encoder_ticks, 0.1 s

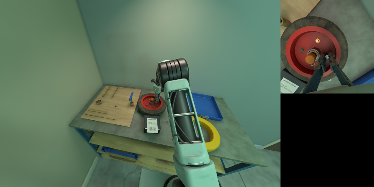R joints -22 50 -17 75 15 57 -59, 623 119 991, 1 0 -100, 88 -48 1, 12. Torso joints 448. Base. Camera 3 151 1593, 74 14 -65, 19 -98 0
1803,2612,1855,2904,2222,2695,1375,12,448,0,0,2048

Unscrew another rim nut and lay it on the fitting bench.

1849,2603,1932,2905,2149,2686,1106,0,448,0,0,2048
